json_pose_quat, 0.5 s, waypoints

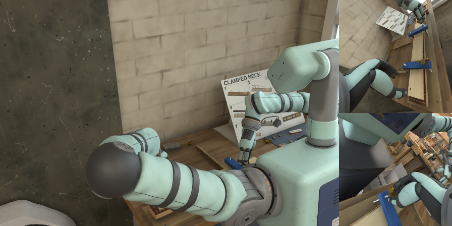R 315 -34 131, 0 0 -100, -46 89 0, 9, tips 11 28 104, 18 50 104, 3 50 105. L 355 270 167, 0 0 -100, -71 71 0, 40, tips 13 -13 105, 17 -65 105, 3 -65 105. Base. Camera -347 608 775, 79 -42 -45, -49 -87 -4
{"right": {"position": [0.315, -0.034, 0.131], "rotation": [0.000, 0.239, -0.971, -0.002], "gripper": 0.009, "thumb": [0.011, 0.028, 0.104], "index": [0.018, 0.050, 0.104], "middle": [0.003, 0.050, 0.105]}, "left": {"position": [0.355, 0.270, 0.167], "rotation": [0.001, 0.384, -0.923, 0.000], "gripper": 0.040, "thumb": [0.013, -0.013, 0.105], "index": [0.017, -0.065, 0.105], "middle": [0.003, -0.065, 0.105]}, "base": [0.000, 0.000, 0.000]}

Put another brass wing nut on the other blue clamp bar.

{"right": {"position": [0.312, -0.033, 0.126], "rotation": [0.001, 0.252, -0.968, -0.001], "gripper": 0.000, "thumb": [0.013, 0.039, 0.101], "index": [0.017, 0.043, 0.102], "middle": [0.004, 0.046, 0.104]}}
